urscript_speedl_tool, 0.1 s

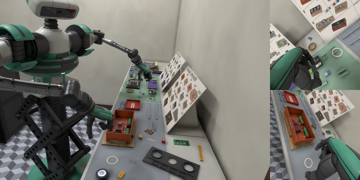R -110 419 592, 0 100 1, 80 -1 60, 47, tips 15 5 124, 15 90 125, 6 43 74, -10 40 66, -21 39 60. L 93 441 1283, -4 100 0, -99 -4 12, 10, tips 18 -29 107, 18 -65 108, 6 -43 74, -10 -40 66, -21 -39 60. Base. Camera 1347, 2 37 93, 100 -5 0

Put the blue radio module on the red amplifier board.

speedl(in_tool([0.000, 0.000, 0.000, 0.00, 0.00, 0.00]), a=5) # right
rq_move(130) # right
set_thumb([0.000, 0.000, 0.000]) # right
set_index([0.000, 0.000, 0.000]) # right
set_middle([0.000, 0.000, 0.000]) # right
set_ring([0.000, 0.000, 0.000]) # right
set_little([0.000, 0.000, 0.000]) # right
speedl(in_tool([-0.014, -0.006, -0.001, 0.00, -0.02, -0.06]), a=5) # left
rq_move(228) # left
set_thumb([0.000, 0.000, 0.000]) # left
set_index([0.000, 0.000, 0.000]) # left
set_middle([0.000, 0.000, 0.000]) # left
set_ring([0.000, 0.000, 0.000]) # left
set_little([0.000, 0.000, 0.000]) # left
set_base([0.000, 0.000, 0.00])
